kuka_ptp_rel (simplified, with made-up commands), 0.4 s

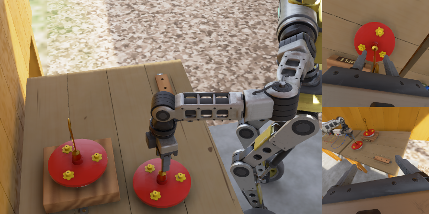R joints 58 42 -14 139 -90 84 22, 342 -82 356, 42 78 -47, 87 -49 -4, 110. L joints -37 100 31 73 -81 86 -160, 379 591 142, 0 0 -100, -52 85 0, 48. Torso joints 413. Base. Camera 214 1278 1022, 18 -70 -69, -97 -25 0

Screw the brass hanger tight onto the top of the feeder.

R: PTP_REL {A1 0.19, A2 -0.07, A3 -0.10, A4 -0.09, A5 -0.01, A6 0.06, A7 0.07}
L: PTP_REL {A1 1.68, A2 0.40, A3 -2.08, A4 -0.19, A5 0.81, A6 -0.23, A7 39.40}
